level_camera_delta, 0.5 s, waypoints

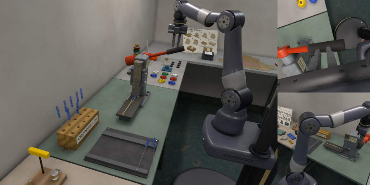R 251 301 1261, 0 100 0, 96 0 -29, 17. Base. Camera 660, 3 46 89, 100 -6 0

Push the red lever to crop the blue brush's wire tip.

R522601494500500500501 B500500500
